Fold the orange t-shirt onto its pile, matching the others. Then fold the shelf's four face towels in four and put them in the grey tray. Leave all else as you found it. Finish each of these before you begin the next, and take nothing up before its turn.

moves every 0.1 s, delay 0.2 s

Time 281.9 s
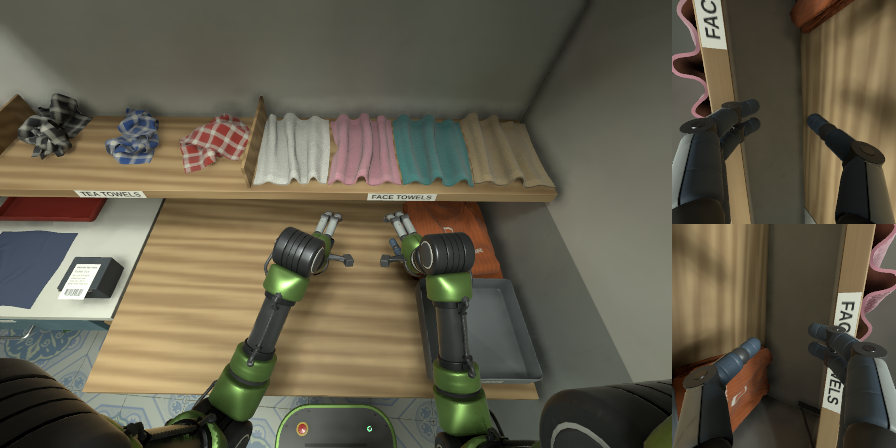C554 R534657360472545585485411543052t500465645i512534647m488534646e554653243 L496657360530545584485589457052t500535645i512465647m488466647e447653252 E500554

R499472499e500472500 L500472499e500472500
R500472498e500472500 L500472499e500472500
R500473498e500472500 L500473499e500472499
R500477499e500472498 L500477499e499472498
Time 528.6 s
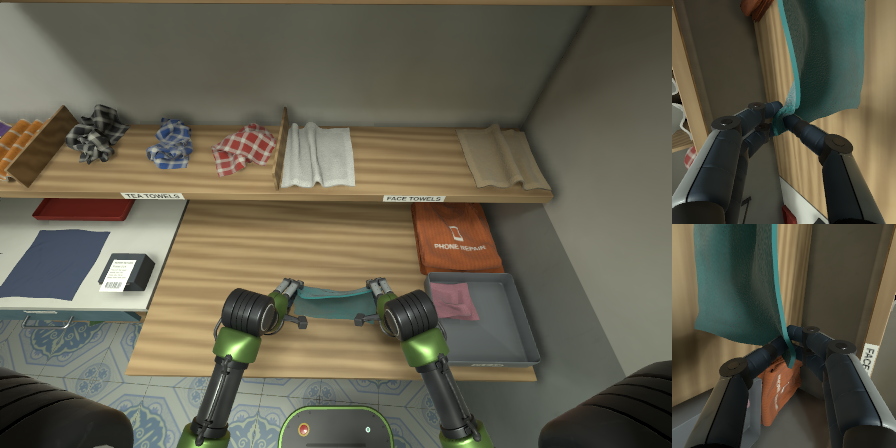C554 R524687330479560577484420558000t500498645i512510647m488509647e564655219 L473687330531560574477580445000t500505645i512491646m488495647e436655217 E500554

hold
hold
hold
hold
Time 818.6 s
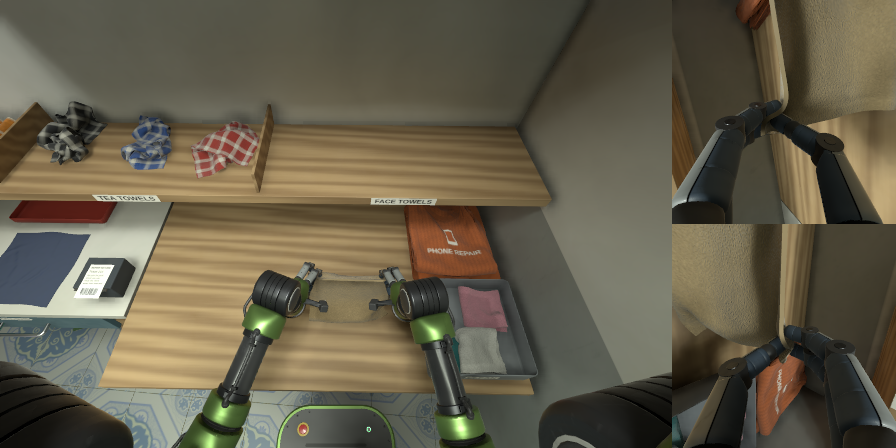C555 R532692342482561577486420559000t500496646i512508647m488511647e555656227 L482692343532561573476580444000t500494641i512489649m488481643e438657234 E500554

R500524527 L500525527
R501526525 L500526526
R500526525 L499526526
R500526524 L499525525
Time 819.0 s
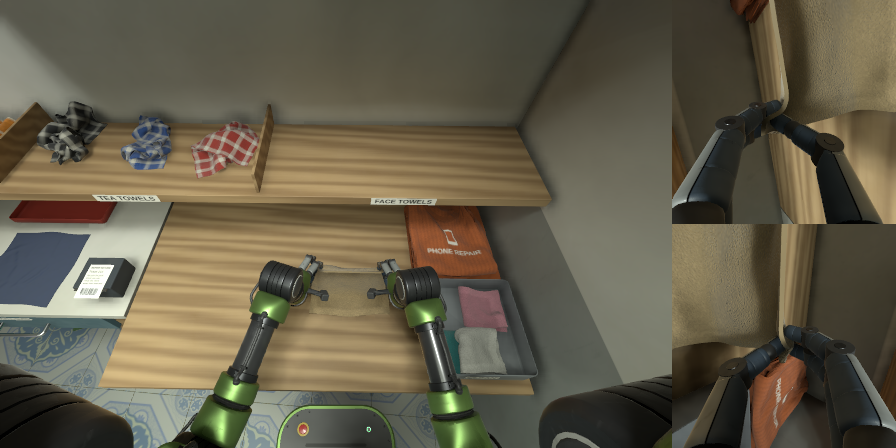C555 R532700352482561577486420559000t500496646i512508647m488511647e554658235 L482700353532561573476580444000t500494641i512489649m488481643e441658241 E500554

R500524522 L499523522
R500521518 L500521518
R500516514 L500516514
R500512510 L500512510
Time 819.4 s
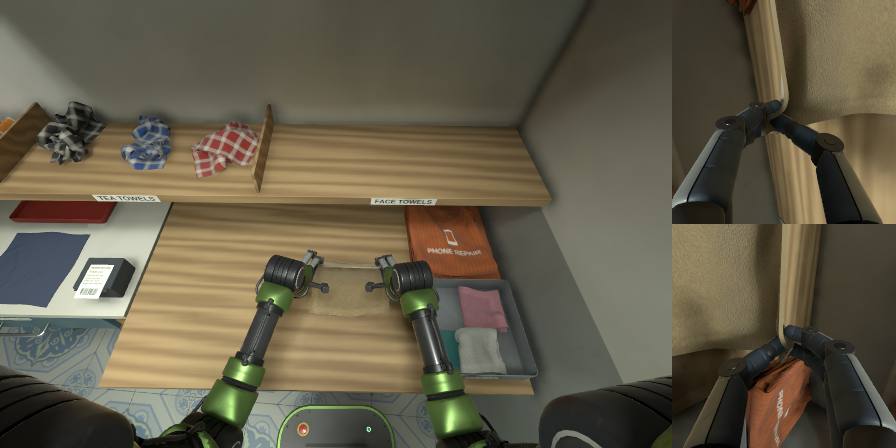C555 R532709360482561577486420559000t500496646i512508647m488511647e552658242 L482708361532561573476580444000t500494641i512489649m488481643e443658248 E500554

R501507506 L500507506
hold
hold
hold
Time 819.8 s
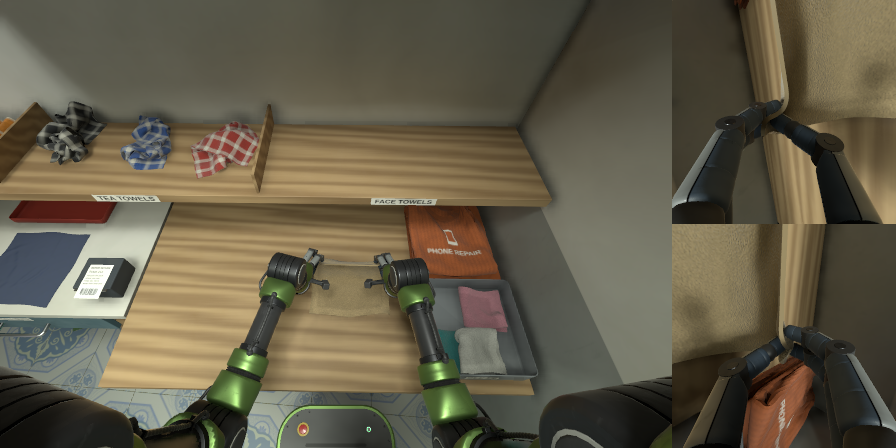C555 R532712363482561577486421559000t500496646i512508647m488511647e552658245 L483712364532561573476580444000t500494641i512489649m488481643e444658250 E500554

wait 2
R500501496 L500501496
R500503493 L500503493
R500506489 L500506489
R500508485 L500509485
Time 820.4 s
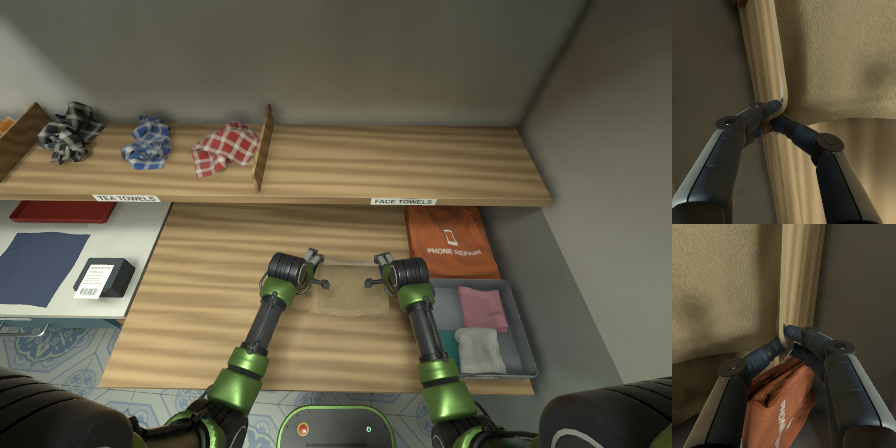C555 R532713363482561577486421559000t500496646i512508647m488511647e552658244 L483713364532561573476580444000t500494641i512489649m488481643e444658250 E500554

R500511481 L500512481
R500514478500501499500 L500514478
R500516476 L500517476
R500518475 L500518475
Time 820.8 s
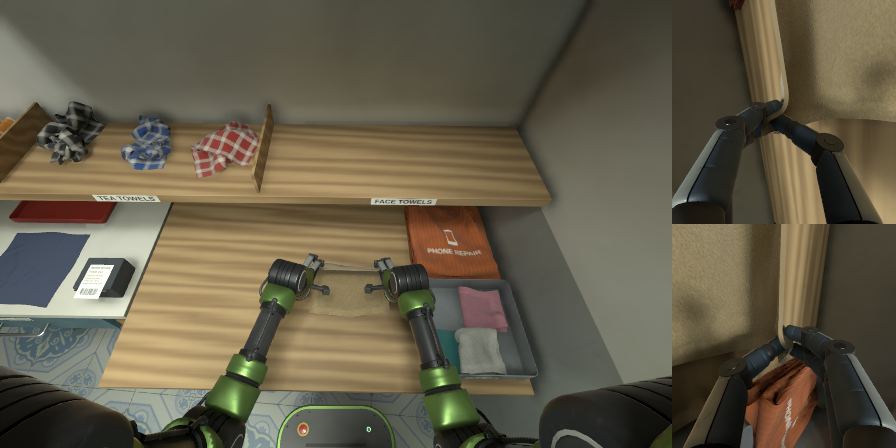C555 R532716358482561577486420559000t500496646i512508647m488511647e553658240 L483716359532561573476580444000t500494641i512489649m488481643e443658246 E500554

R501519476500500500500 L500519475
R501520476 L500520476
R501520476 L500520476
R500520476 L500520476
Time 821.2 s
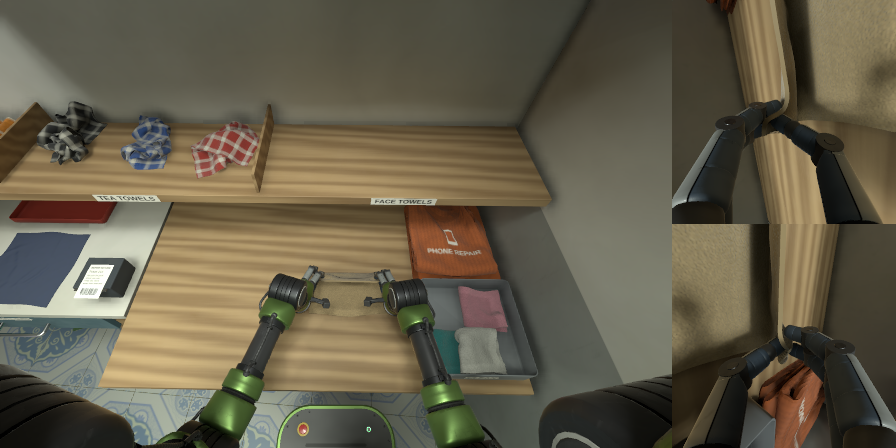C555 R532722351483561578486421559000t500496646i512508647m488511647e554657234 L483722352532560573476580444000t500494641i512489649m488481643e441658240 E500554

R500520476 L500520476
R500519476 L500520477
R501517478 L500518479
R501515480 L500515481
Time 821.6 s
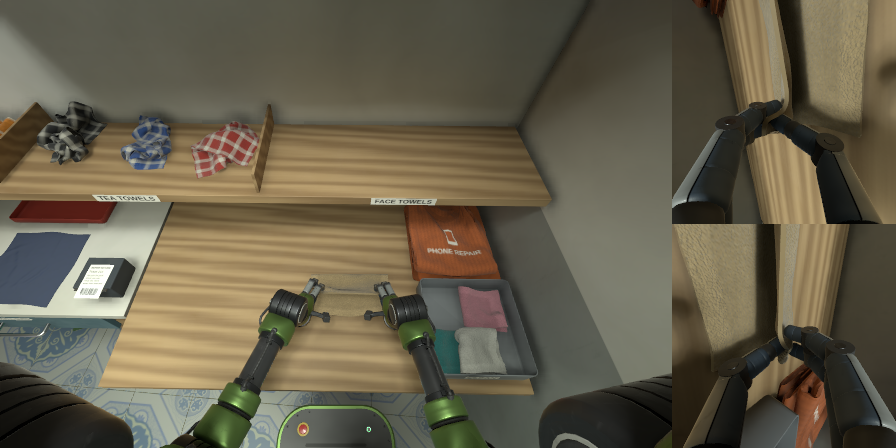C555 R532728344483561577486421559000t500496646i512508647m488511647e555657229 L483728345532561573476580444000t500494641i512489649m488481643e439658236 E500554

R501511485 L500511485
R500509489 L500508488
R500505493 L500505492
hold
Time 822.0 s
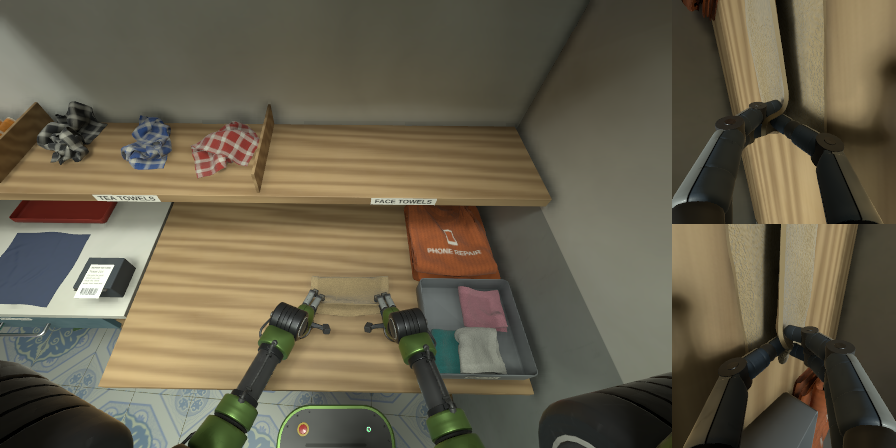C555 R533733338483561577486421559000t500496646i512508647m488511647e556656226 L483733339532561573476580444000t500494641i512489649m488481643e437657233 E500554

hold
hold
R500501498 L500501498501500501500
R501501497500500501500 L500501497
R501501496 L500501496
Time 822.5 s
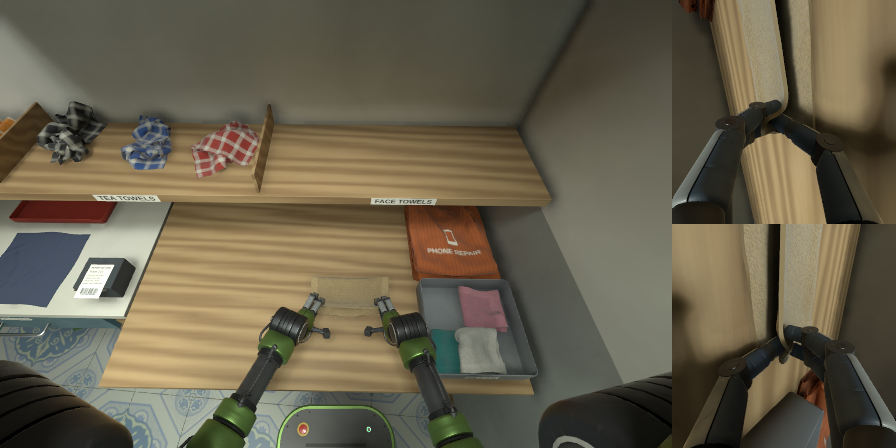C555 R533734337483561577486421559000t500496646i512508647m488511647e556656225 L483734338532561573476580444000t500494641i512489649m488481643e437657233 E500554

R501500496 L499500496500500500500
hold
hold
hold
